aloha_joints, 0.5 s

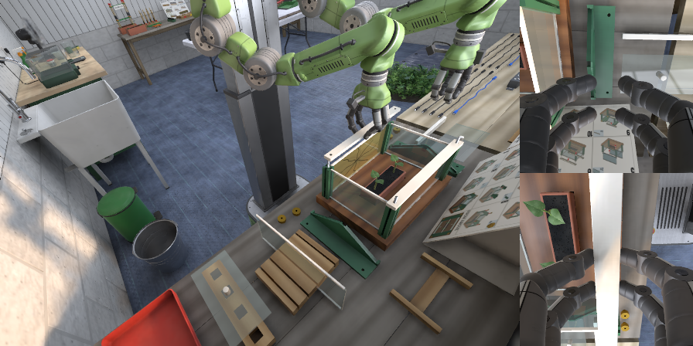R joints -30 -14 55 69 126 140 -24, 425 0 215, 0 0 -100, -100 0 0, 18, tips 18 -16 147, 18 18 146, -18 17 146, -18 -16 146. L joints 8 -7 61 54 53 -138 -46, 516 260 240, 0 0 -100, 1 100 0, 20, tips 18 18 147, 18 -17 147, -18 -17 146, -18 17 146. Torso joints 843. Base. Camera 753 -567 661, -64 36 -68, 61 78 -17
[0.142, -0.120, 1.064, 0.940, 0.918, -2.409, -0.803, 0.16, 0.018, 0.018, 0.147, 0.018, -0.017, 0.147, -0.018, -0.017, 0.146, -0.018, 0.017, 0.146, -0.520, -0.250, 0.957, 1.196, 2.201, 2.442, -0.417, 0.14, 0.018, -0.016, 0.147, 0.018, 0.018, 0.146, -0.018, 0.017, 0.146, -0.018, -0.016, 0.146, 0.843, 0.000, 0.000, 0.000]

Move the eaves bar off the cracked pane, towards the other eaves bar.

[0.142, -0.124, 1.067, 0.943, 0.919, -2.410, -0.802, 0.16, 0.018, 0.018, 0.147, 0.018, -0.018, 0.147, -0.018, -0.018, 0.146, -0.018, 0.018, 0.146, -0.427, 0.105, 0.774, 0.952, 2.293, 2.312, -0.417, 0.02, 0.018, 0.007, 0.135, 0.018, -0.015, 0.130, -0.018, -0.014, 0.130, -0.018, 0.014, 0.130, 0.843, 0.000, 0.000, 0.000]
